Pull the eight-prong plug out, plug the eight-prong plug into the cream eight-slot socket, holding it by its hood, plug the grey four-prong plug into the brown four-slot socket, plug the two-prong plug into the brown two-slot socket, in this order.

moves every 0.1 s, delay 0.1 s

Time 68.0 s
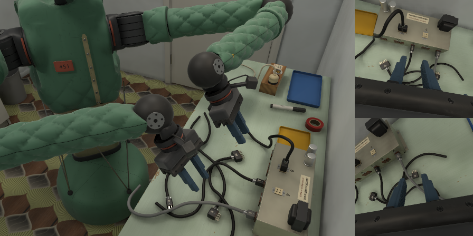C541 R516652360550584478439517423032e363618355 L546644391551583478460500408031e585602510

hold
hold
hold
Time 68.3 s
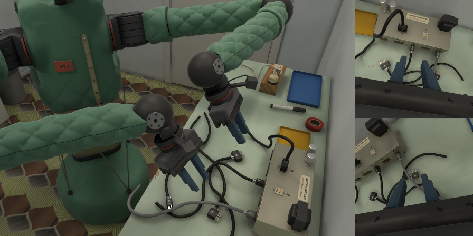C541 R516652360550584478439517423032e363618355 L546644391551583478460500408031e585602510

done
